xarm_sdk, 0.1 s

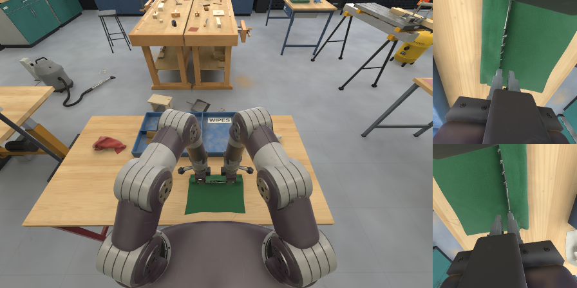R 411 -68 865, 0 0 -100, 100 1 0, 14. L 410 74 865, -1 0 -100, -100 -1 1, 14. Base. Head 0 52. Camera 18 0 1678, 61 0 -79, 0 -100 0
right.set_servo_cartesian([411.3, -67.6, 864.7, 179.9, -0.1, 90.4])
right.set_gripper_position(125)
left.set_servo_cartesian([409.5, 73.9, 864.5, 179.5, 0.0, -89.6])
left.set_gripper_position(124)
base.move(0.0, 0.0, 0.0)
head.move(0.0, 52.1)

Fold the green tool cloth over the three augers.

right.set_servo_cartesian([438.4, -65.6, 858.7, 179.7, -0.1, 90.4])
left.set_servo_cartesian([437.6, 70.9, 857.5, 179.7, 0.0, -89.6])
base.move(0.0, 0.2, 0.0)
